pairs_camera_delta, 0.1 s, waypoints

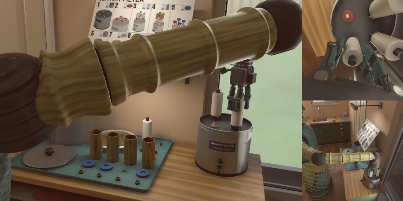R 328 17 1184, -3 95 30, 69 -19 70, 49. Base. Camera 631, 3 -95 -30

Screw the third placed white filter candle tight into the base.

position x=+0 y=-1 z=-1 rotation rx=+0.1 ry=+0.3 rz=+0.1 grip=+5 | base forward=+0 left=+0 turn_left=+0.0
